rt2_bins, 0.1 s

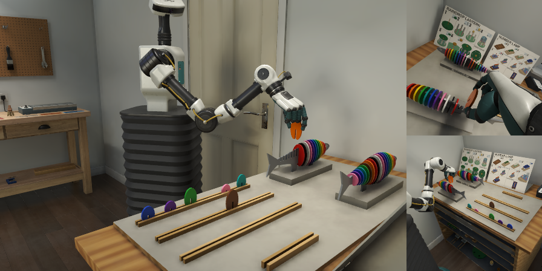R 606 -260 214, 17 15 -97, 76 -66 3, 28, tips 15 17 124, 15 76 125, 7 45 63, -10 42 56, -22 42 51. Base. Camera 565 -1468 439, -25 94 -22, 97 25 -1

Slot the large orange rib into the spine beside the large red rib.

0 128 129 116 129 128 131 221 128 128 128 128 128 128 128 128 128 128 128 128 128 128 128 128 128 128
